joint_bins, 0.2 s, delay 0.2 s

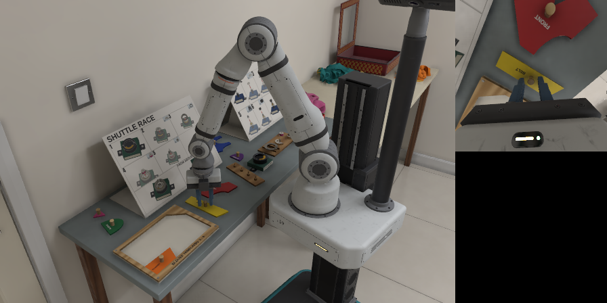R joints 52 22 136 0 22 -103, 283 -282 28, 0 0 -100, -78 62 0, 28. Torso joints 504. Base. Camera 906 549 844, -57 -64 -51, -74 67 -3

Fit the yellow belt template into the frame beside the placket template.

128 128 128 128 128 128 18 128 128 128 128
